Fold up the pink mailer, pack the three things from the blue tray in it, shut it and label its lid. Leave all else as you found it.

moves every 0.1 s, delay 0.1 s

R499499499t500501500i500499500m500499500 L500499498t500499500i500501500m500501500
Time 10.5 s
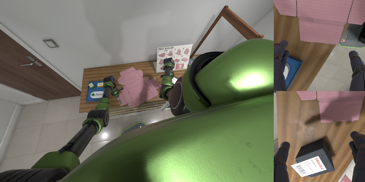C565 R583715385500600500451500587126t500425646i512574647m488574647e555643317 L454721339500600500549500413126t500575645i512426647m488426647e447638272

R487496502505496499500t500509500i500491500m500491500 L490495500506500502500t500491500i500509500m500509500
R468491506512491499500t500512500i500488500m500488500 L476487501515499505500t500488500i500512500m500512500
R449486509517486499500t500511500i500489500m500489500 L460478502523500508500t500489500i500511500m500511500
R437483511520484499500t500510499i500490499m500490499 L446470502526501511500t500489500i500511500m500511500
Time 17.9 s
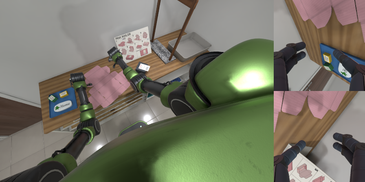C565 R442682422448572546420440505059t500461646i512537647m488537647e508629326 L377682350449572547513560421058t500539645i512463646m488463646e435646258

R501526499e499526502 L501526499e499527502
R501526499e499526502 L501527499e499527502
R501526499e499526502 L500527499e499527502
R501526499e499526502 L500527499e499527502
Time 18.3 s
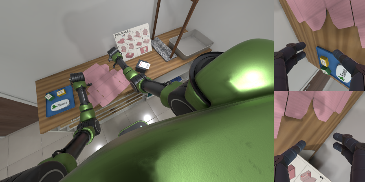C565 R442682422448572546420440505059t500461646i512537647m488537647e508629326 L377682350449572547513560421058t500539645i512463646m488463646e435646258

R501527499e499526502 L500527499e499527502
R501525499e499526502 L501525499e499527502
R501521499e499526502 L501521499e499526503
R500514499e499519502 L501514499e499520503
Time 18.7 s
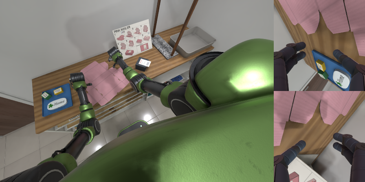C565 R442681422448572546420440505059t500461646i512537647m488537647e508629326 L377681350449572547513560421058t500539645i512463646m488463646e435646258

hold
hold
hold
R501502498 L500503499
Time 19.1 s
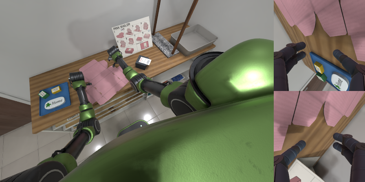C565 R442680422448572546420440505059t500461646i512537647m488537647e508628326 L377680350449572547513560421058t500539645i512463646m488463646e435645258

R500514498 L499514499
R499526497 L498526499
R500530497 L499530498
R502526496 L502527496
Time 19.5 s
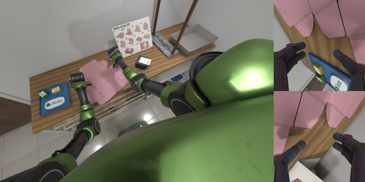C565 R442685422449572546420440505059t500461646i512537647m488537647e507628326 L376685350449572547513560421058t500539645i512463646m488463646e434645258

R507516493 L506517493
R512508488500501500500 L511508490500501501500
R518505480500503500500 L513505489499504500500t500503501
R524504474500506500500t500495500 L513503489499507500500t500506501
